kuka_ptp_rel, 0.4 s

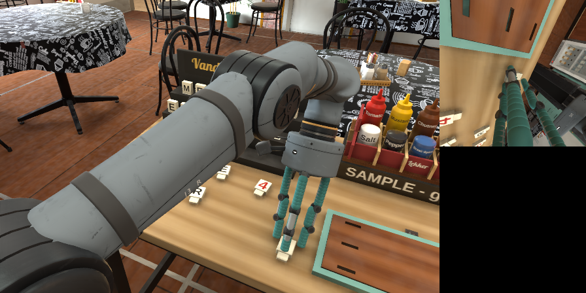R joints 24 -7 72 41 -46 115 -23, 554 -210 25, -47 1 -88, -45 -86 23, 41. Torso joints 712. Base. Camera 153 -252 511, 74 35 -58, 43 -90 1

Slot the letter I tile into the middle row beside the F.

PTP_REL {A1 0.19, A2 -0.14, A3 -0.67, A4 0.67, A5 0.38, A6 -0.35, A7 0.16}
GRIP(26.8)
